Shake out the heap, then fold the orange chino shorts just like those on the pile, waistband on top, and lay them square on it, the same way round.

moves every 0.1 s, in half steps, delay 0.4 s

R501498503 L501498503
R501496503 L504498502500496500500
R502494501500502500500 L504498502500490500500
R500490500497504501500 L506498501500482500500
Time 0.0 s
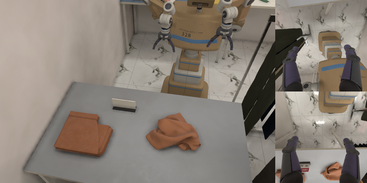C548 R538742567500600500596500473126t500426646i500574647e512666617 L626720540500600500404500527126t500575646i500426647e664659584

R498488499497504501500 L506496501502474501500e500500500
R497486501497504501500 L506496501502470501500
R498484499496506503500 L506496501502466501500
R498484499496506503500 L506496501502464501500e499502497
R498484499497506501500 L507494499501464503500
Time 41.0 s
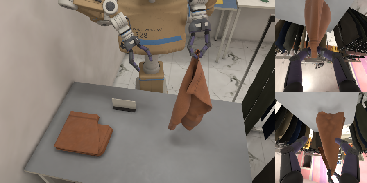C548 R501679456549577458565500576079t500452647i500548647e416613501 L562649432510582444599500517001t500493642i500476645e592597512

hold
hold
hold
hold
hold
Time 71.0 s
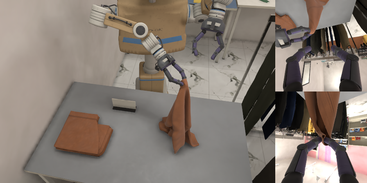C548 R543679422558551437572504570000t500495647i500512648e451626483 L566647431475582448590500457055t500536646i500464647e615604512

R482450513481478524500 L540500514499506502500
R485454512481476524500 L536508512497508501500
R485454512481478524500 L535510511497508501500
R485456512479478523500 L533512510498508499500
R486458513479478523500 L529516508497508501500
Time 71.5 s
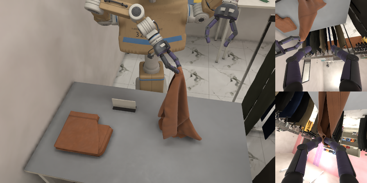C548 R537664428556557440557526578000t500495647i500512648e447613491 L580638440474581448590500456055t500536646i500464647e622604520

R487462511479476523500 L528518508497508501500
R488462510481476524500t500530481 L528522508499506502500
R488464510479476523500 L527524505499506502500
R488466510479478523500 L524526506497508501500e530532495
R488466510479478523500 L524528506497508501500
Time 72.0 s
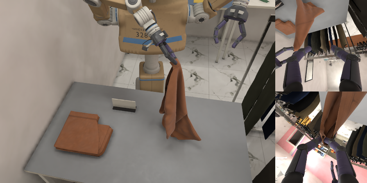C548 R534654430556559441532550580000t500495647i500512648e445607498 L589642442470580448586500450055t500536646i500464647e631609524

R490468511481478524500 L524528506497508501500
R491470509481476524500 L522530505498508499500
R491472509479476523500 L520530506498508499500
R491472509479478523500 L516530504497508501500
R491474509479478523500 L516530504497508501500
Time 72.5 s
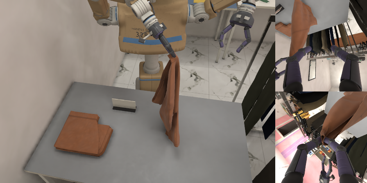C548 R532646432555560442503568573000t500495647i500512648e445602503 L596649442465578449583500444055t500536646i500464647e639617525

R493476510479478523500 L518528505499506502500e520536497
R493478510479476523500 L517528507499506502500
R491480509479476523500 L515528506497508501500
R491480509479476523500 L512528506497510501500
R493480510479476523500e503496506 L512528506499510502500
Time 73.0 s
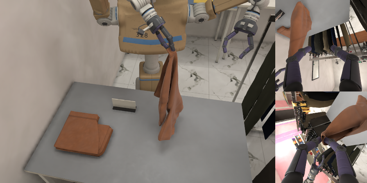C548 R530640433554561442474577558000t500495647i500512648e446599508 L602657443461577450579500438055t500536646i500464647e645625526

R493480510480478521500e502500501 L512528506499510502500
R493480510480476521500e499502497 L513530505499512502500
R491480509479476523500e501498503 L513532505499512502500
R491480509479476523500 L512532506497512501500
R493482510479476523500 L512532506497510501500
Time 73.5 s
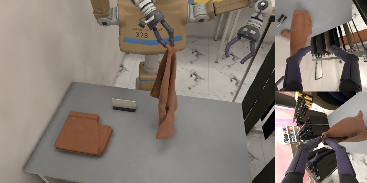C548 R529635435554561442448578535000t500495647i500512648e446597512 L606665444456576452574500433055t500536646i500464647e649633527

R494482511479476523500e502500501 L512534506499510502500
R493482510479476523500 L513534505499510502500
R491484509480476521500 L512534504499510502500
R492484507478476520500e500500500 L509536505499512502500
R493484510477476522500e501502498 L508536506497512501500
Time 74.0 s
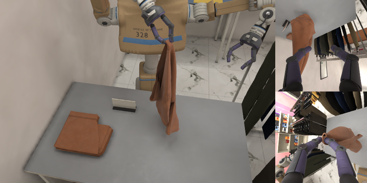C548 R528631436554562442428569508000t500495647i500512648e445596514 L610674444450575456567500425055t500536646i500464647e652639528

R493484510479476523500e503502499 L509538505497510501500
R494484511479476523500e504500500 L511540506497510501500
R495486509480476521500 L509538505499510502500e503520490
R495488509480476521500 L506540505499510502500e502524488
R494490508479476523500 L504540505499510502500e499516488
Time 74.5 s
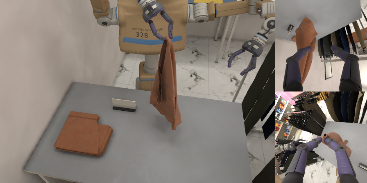C548 R527628438554562442418553480000t500495647i500512648e444596515 L614684445445573460559500419055t500536646i500464647e654644528

R495492509479476523500e504502500 L504540505497512501500
R495492509480476521500e503502495 L504540505497512501500
R496492507481478519500e501502494 L503540504497510501500
R495494506481480519500e503502495 L502538505499508502500
R496496507485484517500 L500528504499506502500
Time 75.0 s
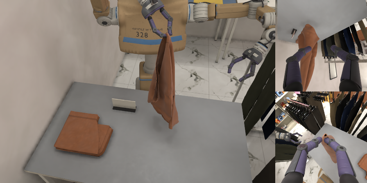C548 R526625439554562443416530454000t500495647i500512648e444595517 L616695446440572465551501414055t500536646i500464647e655649527

R496496507489488512500 L500520504500506500500
L498510504
R495496504497498501500
hold
hold
